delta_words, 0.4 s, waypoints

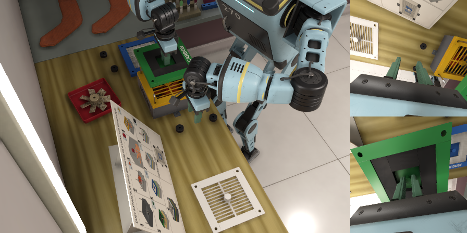R -33 1047 1024, 0 100 1, -38 -1 92, 15. L 68 1055 777, 0 100 0, -38 0 93, 41. Base. Camera 1240, 0 81 59, 100 0 0

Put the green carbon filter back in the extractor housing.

R right 6 down 29 near 12 tipnear 1 close 15 L away 1 B500500500
